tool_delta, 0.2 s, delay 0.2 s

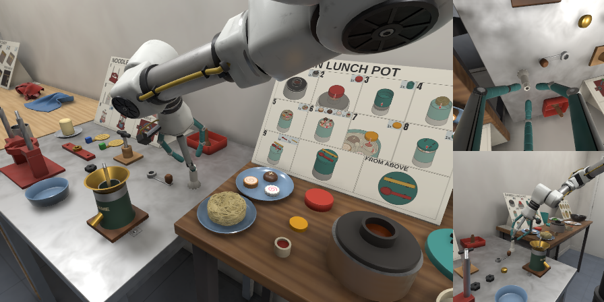R -97 352 604, 11 90 43, -30 -38 88, 39, tips 0 -26 199, 22 13 200, -22 13 200. Camera 441, 0 47 88, 100 0 0

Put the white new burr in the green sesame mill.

R504491534500500500501t500500500i499499500m500500500
